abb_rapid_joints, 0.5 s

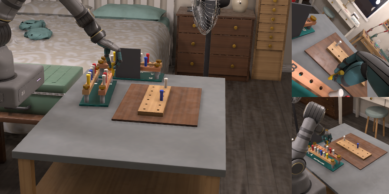R joints 10 31 55 118 -86 44 103, 442 232 117, 1 0 -100, 100 -1 1, 3, tips 13 32 104, 18 48 105, 3 49 105. Torso joints 515. Base. Camera 834 -1588 662, -13 93 -34, 99 15 2
MoveAbsJ [9.6,30.6,54.5,118.4,-86.3,44.3,103.4], vmax, fine, tool0;
g_MoveTo 3.4;
Set_thumb [13.0,32.1,104.4];
Set_index [18.3,47.5,104.7];
Set_middle [3.4,48.7,105.0];
Set_torso [514.9];
Set_base [0.0,0.0,0.0];

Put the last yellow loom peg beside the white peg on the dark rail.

MoveAbsJ [10.1,27.3,56.3,122.7,-85.0,43.3,105.8], vmax, fine, tool0;
g_MoveTo 0.0;
Set_thumb [14.0,43.0,100.6];
Set_index [17.5,41.1,102.2];
Set_middle [3.6,44.7,103.2];
Set_base [-0.1,0.0,0.0];
